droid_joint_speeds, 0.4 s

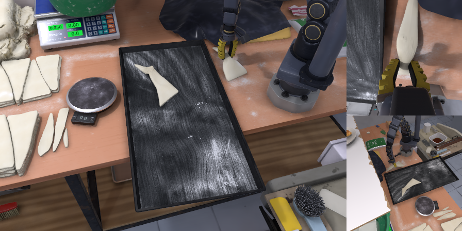R joints 16 15 -13 34 85 8 -42, 266 -47 47, -9 10 -99, -66 -75 -2, 18. Camera 2 846 740, 31 -58 -75, -87 -49 1

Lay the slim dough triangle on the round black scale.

[-0.29, -0.25, -0.41, 0.01, -0.24, 0.30, 0.48, 0.82]
